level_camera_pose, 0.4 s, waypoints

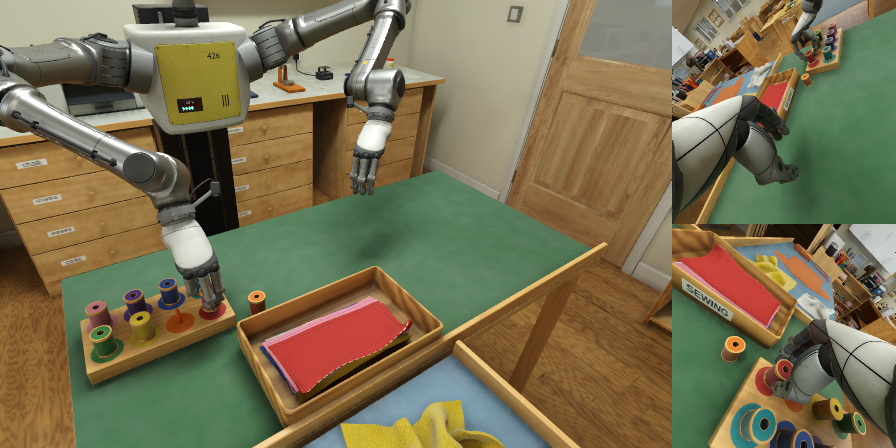R -224 520 540, 0 100 0, 54 0 -84, 26, tips 15 28 134, 26 70 136, 7 70 135, -12 46 60. L 80 424 837, 0 100 0, 30 0 95, 50, tips 13 -18 134, 25 -84 135, 7 -83 135, -11 -84 131. Base. Camera 1360, 2 55 84, 100 -4 0
R444630385500600500554500416026t500500500i500500500m500500500r500500500 L520606459500600500530500595050t500500500i500500500m500500500r500500500 B500500500

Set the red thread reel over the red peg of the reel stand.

R444632385500600500554500416011t501518495i498487496m500497499 Lm500499500r500499500
